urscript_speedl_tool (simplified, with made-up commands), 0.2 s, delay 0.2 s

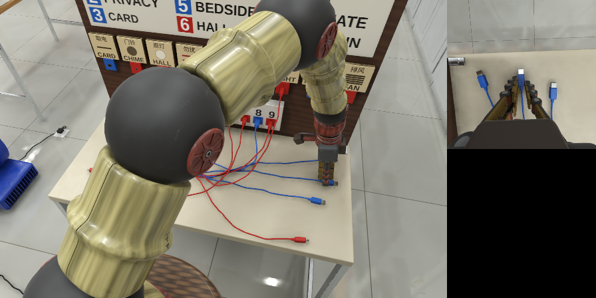R 311 793 587, 18 98 -5, -23 0 -97, 15. Camera 820, -1 74 67, 100 1 0

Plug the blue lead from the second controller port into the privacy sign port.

speedl(in_tool([-0.030, 0.010, -0.105, 0.05, -0.01, -0.18]), a=5)
rq_move(240)
